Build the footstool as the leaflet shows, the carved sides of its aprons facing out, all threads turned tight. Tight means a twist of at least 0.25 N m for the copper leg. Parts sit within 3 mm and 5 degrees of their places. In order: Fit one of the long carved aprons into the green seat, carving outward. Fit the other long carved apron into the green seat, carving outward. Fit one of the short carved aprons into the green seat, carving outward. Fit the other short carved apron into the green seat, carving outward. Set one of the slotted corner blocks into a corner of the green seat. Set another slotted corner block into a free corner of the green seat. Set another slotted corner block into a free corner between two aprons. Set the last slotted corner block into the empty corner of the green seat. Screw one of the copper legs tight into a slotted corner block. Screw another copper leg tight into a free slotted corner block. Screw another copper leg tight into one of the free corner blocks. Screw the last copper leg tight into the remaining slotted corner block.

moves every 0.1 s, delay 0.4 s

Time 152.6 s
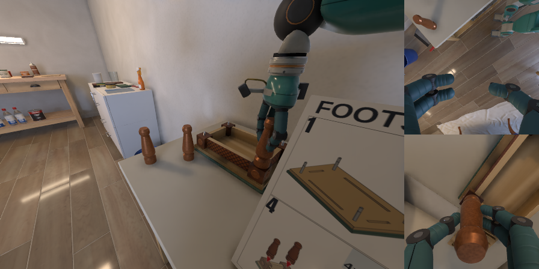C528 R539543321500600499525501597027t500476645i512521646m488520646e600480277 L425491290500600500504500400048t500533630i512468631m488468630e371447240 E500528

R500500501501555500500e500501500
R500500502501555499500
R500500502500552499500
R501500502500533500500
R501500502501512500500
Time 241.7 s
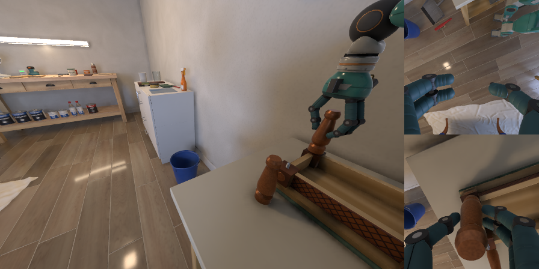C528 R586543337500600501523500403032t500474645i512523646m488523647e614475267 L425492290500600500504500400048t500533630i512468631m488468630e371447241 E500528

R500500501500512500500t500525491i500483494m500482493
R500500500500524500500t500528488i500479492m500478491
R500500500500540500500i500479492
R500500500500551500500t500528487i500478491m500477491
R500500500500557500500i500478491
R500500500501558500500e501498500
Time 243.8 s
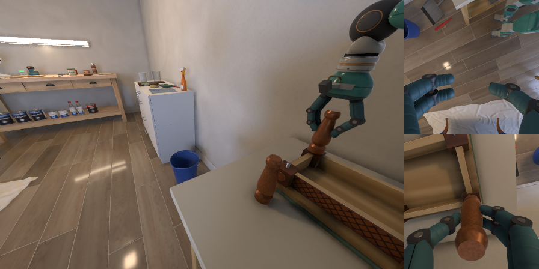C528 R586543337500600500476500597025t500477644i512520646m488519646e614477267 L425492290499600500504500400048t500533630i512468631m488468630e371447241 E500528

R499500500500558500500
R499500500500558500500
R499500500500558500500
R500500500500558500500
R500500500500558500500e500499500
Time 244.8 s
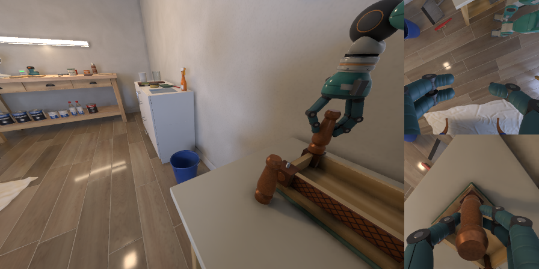C528 R586543336499600500595501468025t500477644i512520646m488519646e614479267 L425492290500600500504500400048t500533630i512468631m488468630e371447241 E500528

hold
Rt500523490i500482493m500482493
R500500500500498500500t500508497i500494498m500494498
R500500500500490500500t500499500i500501500m500501500
R500500500500479500500t500498500i500502500m500502500
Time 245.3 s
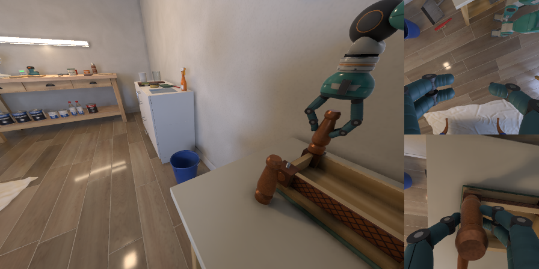C528 R586543336500600501566501425025t500477644i512520646m488519646e614479266 L425492290500600500504500400048t500533630i512468631m488468630e371447241 E500528

R500500501500463500500t500497500i500503500m500503500
R500500501500449500500t500497500i500503500m500503500e500497501
R500500500500443500500m500503500
R500500500500442500500t500501500
R501500500499441500500t500501500i500502500m500503500
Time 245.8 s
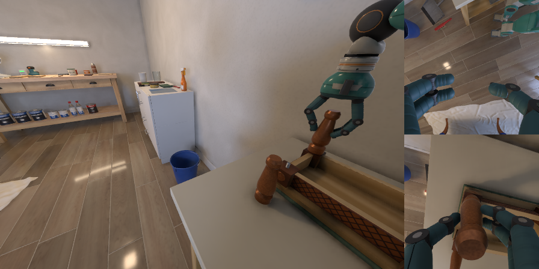C528 R586543336500600500577500436030t500475645i512522646m488521646e614479267 L425492290500600500504500400048t500533630i512468631m488468630e371447241 E500528

R501500500499442500500t500500501i500502500m500503500e499497501
R500500500500442500500t500498500i500502500
R500500500500441500500t500498500i500502500
R500500500499441500500t500499500
R500500500499442500500
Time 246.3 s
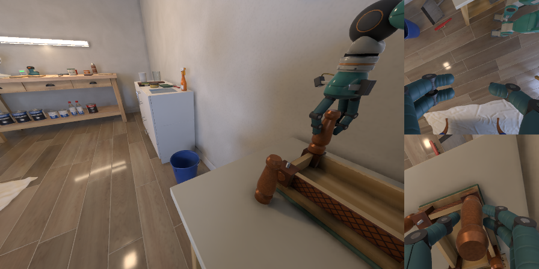C528 R586543337500600500595500531035t500473645i512525646m488525646e614478267 L425491290500600500504500400048t500533630i512468631m488468630e371447241 E500528

R500500501500442500500e500496501
R500500500500442500500
R500500500500441500500
R500500500499441500500
R500500500499441500500
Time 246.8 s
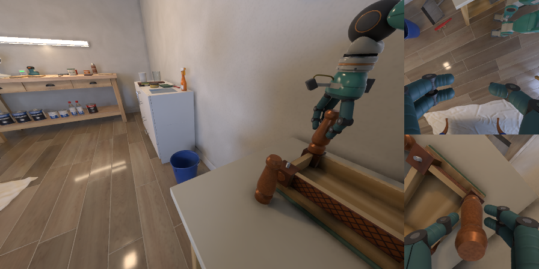C528 R586543337500600499517501599039t500471645i512528646m488527646e614478267 L425492290500600500504500400048t500533630i512468631m488468630e371447241 E500528

R500500500499442500500e499497500
R501500500500442500500
R501499500500442501500
R500501499499441500500
R500501500499442500500e500497501
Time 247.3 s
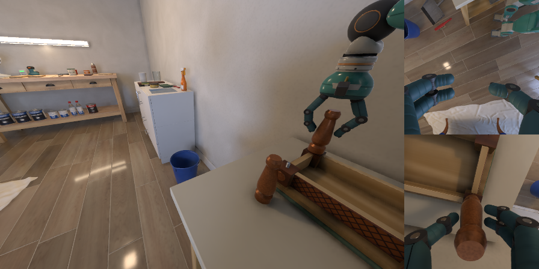C528 R586543337500600500421501561039t500471645i512528646m488527646e614477267 L425491290500600500504500400048t500533630i512468631m488468630e371447241 E500528

R499500501500442500500
R500500500500441500500
R500499500500441500500
R501500500500442500500
R500500500500442500500e500497500
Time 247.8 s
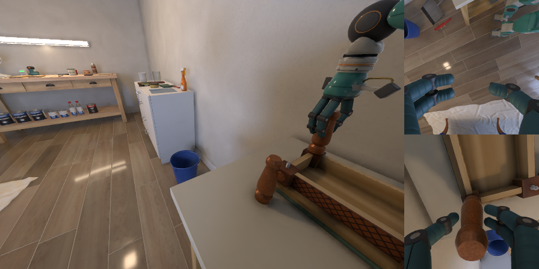C528 R586543337500600500409500460039t500471645i512528646m488528646e614476267 L425492290500600500504500400048t500533630i512468631m488468630e371447241 E500528

R500500500500445500500
R500499500500465500500
R500501500499487500500
hold
hold
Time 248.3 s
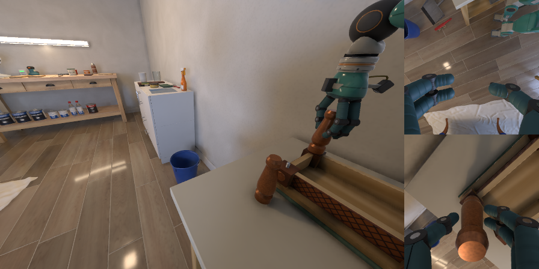C528 R586543337500600501492501400039t500471645i512528646m488528646e614476267 L425492290499600500504500400048t500533630i512468631m488468630e371447241 E500528

Rt500503500i500497500m500496500
Rt500504500i500496500
Rt500504500m500496500
R500500500500501500500t500504500i500496500m500496500
Rt500504500i500496500m500496500
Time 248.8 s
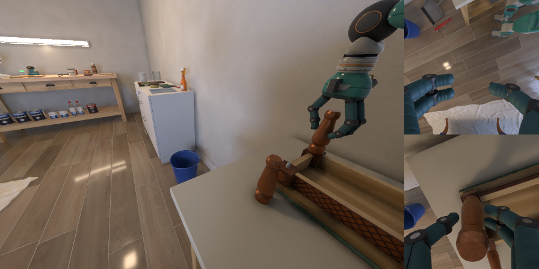C528 R586543337500600500524500403039t500471645i512528646m488527646e614476267 L425492290500600500504500400048t500533630i512468631m488468630e371447241 E500528

Rt500499500i500496500m500501500
R500500500500501500500t500505499m500496499
R500500500500503500500t500518494i500488497m500487496
R500500500500512500500t500524490i500484494m500482494
R500500500500524500500i500484494
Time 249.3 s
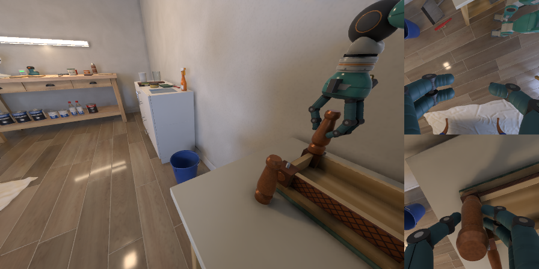C528 R586543337500600500523500403030t500476645i512523646m488523647e614476267 L425492290500600500504500400048t500533630i512468631m488468630e371447241 E500528

R500500499501539500500t500523491i500483494m500482494
R500500499501551500500
R500500500500557500500t500524490i500482494m500481494e500499501
R499500500500558500500t500526489i500481493m500480493
R499500500500559500500
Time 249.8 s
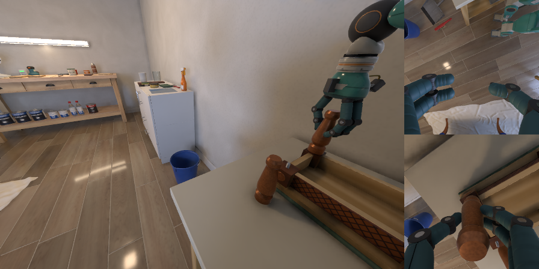C528 R586543337500600500497500400026t500478645i512521646m488521646e614476267 L425492290500600500504500400048t500533630i512468631m488468630e371447240 E500528

R499500500501559500500t500527487i500480492m500479492
R499500500501558499500t500530485i500478491m500476491e499499500
R499500501500558500500t500531484i500476490m500475490
R499500501500558500500
R500500501501557500500
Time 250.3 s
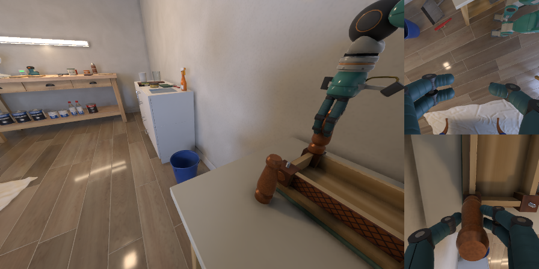C528 R586543337500600500412500453026t500478645i512521646m488521646e614476267 L425491290499600500504500400048t500533630i512468631m488468630e371447241 E500528

R500500501501558499500
R500500502500558500500e499499501
R500500502500559500500
R500500502500559500500
R501500502500558499500
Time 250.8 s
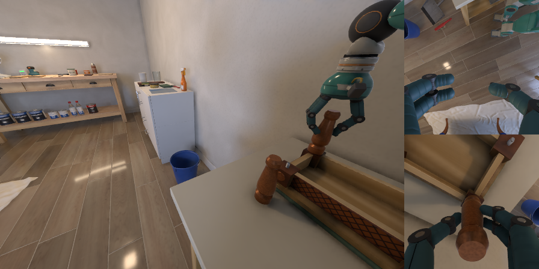C528 R586543336500600500416500554025t500478645i512520646m488521646e614477267 L425492290500600500504500400048t500533630i512468631m488468630e371447241 E500528

R501500501501558499500
R501500501501558500500e501499500
R501500501500558500500
R501500501500558500500
R501500501500559500500
